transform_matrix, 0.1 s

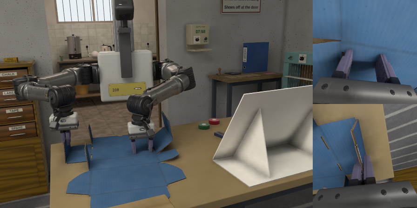R 610 -262 58, 0 -1 -100, 2 -100 1, 2. L 651 15 15, 0 0 -100, 3 -100 0, 51. Base. Camera 1623 -72 431, -96 15 -24, 16 99 -3
right matrix: 1.000 0.024 0.001 0.610 0.024 -1.000 -0.008 -0.262 0.001 0.008 -1.000 0.058; gripper: 0.002
left matrix: 1.000 0.026 0.000 0.651 0.026 -1.000 0.000 0.015 0.000 0.000 -1.000 0.015; gripper: 0.051
base: 0.000 0.000 0.000

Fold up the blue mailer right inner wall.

right matrix: 1.000 0.024 0.002 0.608 0.024 -0.993 -0.111 -0.250 0.000 0.111 -0.994 0.081; gripper: 0.000
left matrix: 1.000 0.026 -0.001 0.649 0.026 -1.000 -0.001 0.015 -0.001 0.001 -1.000 0.003
